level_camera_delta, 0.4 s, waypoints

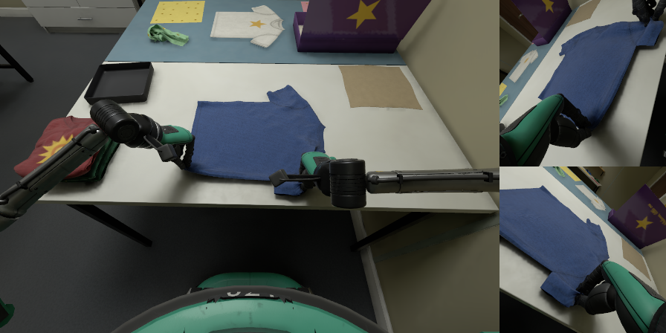R 138 479 256, 0 100 -1, 4 1 100, 0, tips 14 38 125, 21 51 126, 5 50 125, -13 47 121, -27 48 109. L -174 473 314, -8 99 -12, -58 -14 -80, 0, tips 16 -38 125, 22 -50 125, 8 -48 126, -13 -47 122, -27 -49 110. Base. Head 0 51. Camera 1296, 0 84 54, 100 0 0

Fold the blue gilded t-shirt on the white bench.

R508470509495494500500t505535483i499481492m500492496r500500500l500501500 L499489502498489501500t503466484i496520491m498509495r500500500l500500500 B500500500 E500500
